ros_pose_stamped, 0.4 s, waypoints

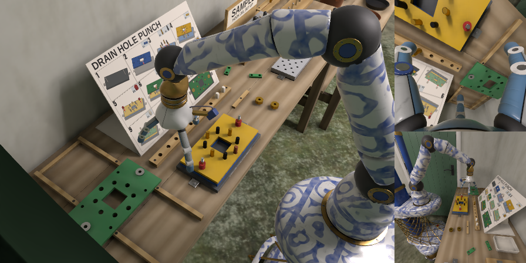R 519 128 101, 0 0 -100, 0 100 0, 142, tips 0 -90 142, 78 45 142, -78 46 142. Base. Camera 166 562 768, 37 -56 -75, -82 -57 2
pose: {position: {x: 0.5186, y: 0.1283, z: 0.1005}, orientation: {x: -0.001, y: 1.000, z: -0.002, w: 0.002}}
gripper: {position: 0.1421}
thumb: {thumb_x: 0.0000, thumb_y: -0.0903, thumb_z: 0.1418}
index: {index_x: 0.0780, index_y: 0.0455, index_z: 0.1416}
middle: {middle_x: -0.0784, middle_y: 0.0455, middle_z: 0.1417}
base: {forward: 0.0000, left: 0.0000, turn_left: 0.000}

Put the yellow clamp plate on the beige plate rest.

pose: {position: {x: 0.4544, y: -0.0183, z: 0.0934}, orientation: {x: -0.001, y: 1.000, z: -0.002, w: 0.000}}
thumb: {thumb_x: 0.0000, thumb_y: -0.0899, thumb_z: 0.1422}
index: {index_x: 0.0783, index_y: 0.0455, index_z: 0.1411}
middle: {middle_x: -0.0792, middle_y: 0.0460, middle_z: 0.1409}
